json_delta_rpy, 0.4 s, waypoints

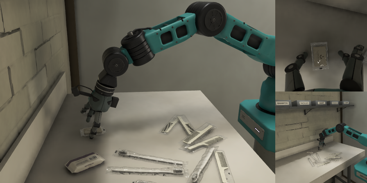R 715 138 21, 36 -4 -93, 19 -97 12, 77, tips 0 -42 123, 19 82 112, 0 50 123, -19 86 109. Camera 628 964 416, -7 -94 -32, -100 8 0

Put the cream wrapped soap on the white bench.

{"arm": {"position": {"x": -2.8, "y": 2.8, "z": -8.6}, "rotation": {"roll": -1.3, "pitch": 0.2, "yaw": 0.1}, "grip": 0.94, "thumb": {"thumb_x": 0.0, "thumb_y": -22.8, "thumb_z": -5.4}, "index": {"index_x": 0.0, "index_y": 1.3, "index_z": -1.4}, "middle": {"middle_x": 0.0, "middle_y": -0.2, "middle_z": -0.6}, "ring": {"ring_x": 0.0, "ring_y": -0.3, "ring_z": 0.4}}}
